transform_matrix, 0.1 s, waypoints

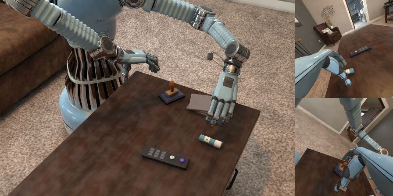R 397 151 160, 1 0 -100, -33 94 -1, 106, tips 16 28 126, 25 150 128, 7 151 127, -11 152 123, -28 153 105. L 642 369 98, -13 -18 -97, -86 51 2, 64, tips 16 -47 128, 25 -127 127, 6 -127 127, -11 -129 122, -28 -131 106. Camera 1437 -64 926, -74 18 -65, 25 97 -3
right matrix: -0.942 -0.334 0.006 0.397 -0.334 0.942 -0.004 0.151 -0.004 -0.006 -1.000 0.160; gripper: 0.106; thumb: 0.016 0.028 0.126; index: 0.025 0.150 0.128; middle: 0.007 0.151 0.127; ring: -0.011 0.152 0.123; little: -0.028 0.153 0.105
left matrix: -0.494 -0.859 -0.133 0.642 -0.840 0.511 -0.181 0.369 0.224 0.022 -0.974 0.098; gripper: 0.064; thumb: 0.016 -0.047 0.128; index: 0.025 -0.127 0.127; middle: 0.006 -0.127 0.127; ring: -0.011 -0.129 0.122; little: -0.028 -0.131 0.106

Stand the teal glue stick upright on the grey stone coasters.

right matrix: -0.942 -0.336 -0.002 0.398 -0.336 0.942 0.003 0.150 0.001 0.003 -1.000 0.159; thumb: 0.016 0.027 0.126; index: 0.025 0.151 0.128; middle: 0.007 0.151 0.128; ring: -0.011 0.151 0.123; little: -0.028 0.154 0.105
left matrix: -0.532 -0.835 -0.138 0.664 -0.813 0.550 -0.191 0.363 0.236 0.011 -0.972 0.087; gripper: 0.060; thumb: 0.016 -0.050 0.128; index: 0.025 -0.126 0.127; ring: -0.011 -0.128 0.122
